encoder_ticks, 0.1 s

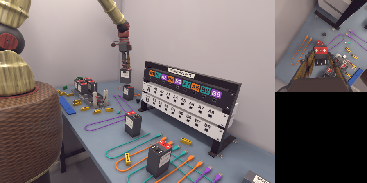R joints -3 21 26 81 -9 49 70, 679 2 225, 7 -11 -99, -88 -47 -1, 46. Torso joints 312. Base. Camera -89 -748 440, 73 60 -33, 65 -75 9
2015,2283,2343,2969,1951,2606,2850,46,312,0,0,2048

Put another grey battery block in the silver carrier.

1975,2221,2365,3035,1944,2604,3004,33,313,0,0,2048
